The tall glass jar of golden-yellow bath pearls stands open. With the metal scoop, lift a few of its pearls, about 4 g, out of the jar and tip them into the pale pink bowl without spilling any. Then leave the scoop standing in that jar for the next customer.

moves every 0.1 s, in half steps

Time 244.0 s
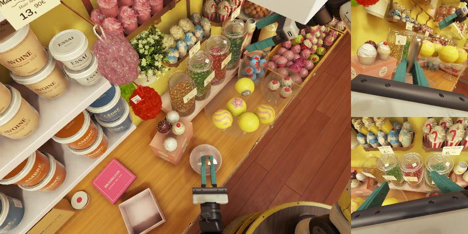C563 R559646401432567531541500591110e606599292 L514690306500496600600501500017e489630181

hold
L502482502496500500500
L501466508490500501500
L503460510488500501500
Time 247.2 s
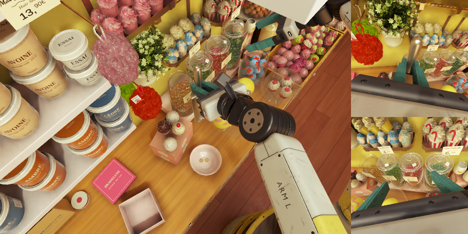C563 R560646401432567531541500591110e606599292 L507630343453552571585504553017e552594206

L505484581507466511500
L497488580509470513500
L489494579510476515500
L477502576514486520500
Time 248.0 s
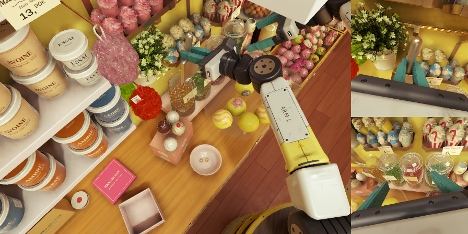C563 R559646401432567531541500591110e606599291 L498631375427526563567509574017e561616244

L474548519509502505500
L479550506508502503500
L486550498508502501500
L489544495508500499500
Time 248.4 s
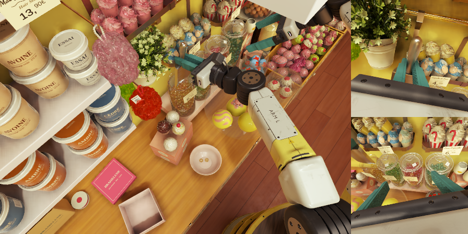C563 R560646401432567531541500591110e606599291 L493642378427520566568505573017e562619247

L492536495506500499500
L496528496504500498500
L499524494
L501522492502500500500
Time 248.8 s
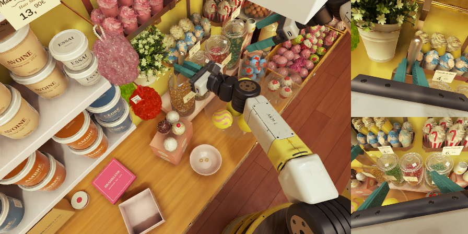C563 R559646401432567531541500591110e606599291 L492649378427519566568502574017e564620248

L503518494504500500500
L502510496
hold
L500500496
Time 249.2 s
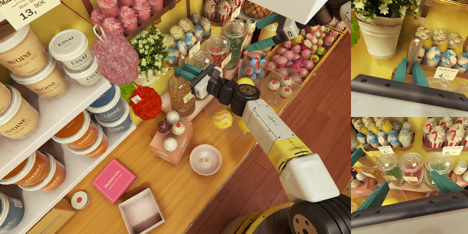C563 R560646401432567531541500591110e606599292 L492651377427517566568501574017e565620249

hold
hold
hold
hold
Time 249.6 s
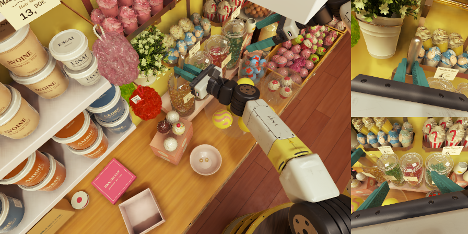C563 R560646401432567531541500591110e606599292 L492651377427517566568501574017e565620249

hold
hold
hold
hold
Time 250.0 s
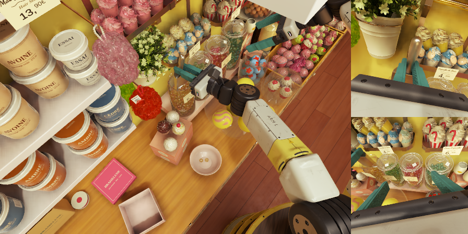C563 R560646401432567531541500591110e606599292 L492651377427517566568501574017e565620249

hold
hold
hold
hold
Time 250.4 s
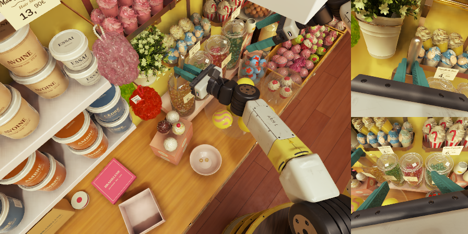C563 R560646401432567531541500591110e606599292 L492651377427517566568501574017e565620249

hold
hold
hold
hold
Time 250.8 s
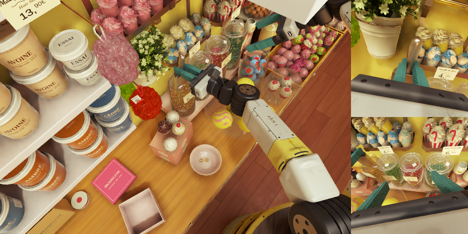C563 R560646401432567531541500591110e606599292 L492651377427517566568501574017e565620249

hold
hold
hold
hold
